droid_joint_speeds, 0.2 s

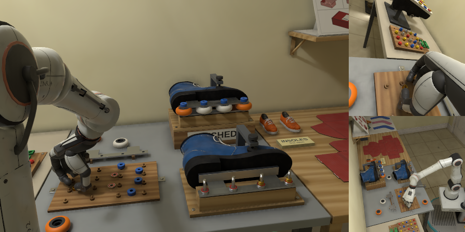R joints -10 5 117 31 52 -100, 525 209 13, 1 0 -100, 39 92 0, 10, tips 25 44 155, 25 90 156, 9 62 105, -14 58 94, -30 55 84. Torso joints 318. Base. Camera -110 -239 516, 90 20 -38, 19 -98 -5

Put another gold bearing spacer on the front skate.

[0.00, 0.00, 0.00, 0.00, 0.00, 0.00, 0.97, 0.000, 0.025, -0.005, 0.006, -0.020, 0.000, 0.000, 0.000, 0.000, 0.000, 0.000, 0.000, 0.000, 0.000, 0.000, 0.000, 0.000, 0.000, 0.00]
